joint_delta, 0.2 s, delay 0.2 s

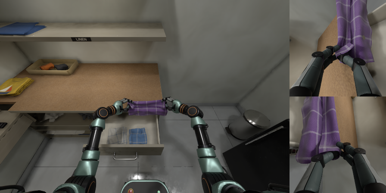R joints 8 6 90 54 -51 -35, 626 -139 859, 69 58 -43, 52 0 85, 0, tips 0 1 144, 12 4 147, -12 4 147. L joints 6 0 93 48 -52 -34, 616 102 857, 69 -58 -43, -53 0 -85, 0, tips 0 2 145, 12 -2 148, -12 -2 146. Torso joints 705. Base. Head 0 48. Camera 133 0 1465, 67 0 -74, 0 -100 0

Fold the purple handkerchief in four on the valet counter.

R469500535497513495501t500523485i500480489m500479488 L471499522506517486500t500476484i500522486m500518490
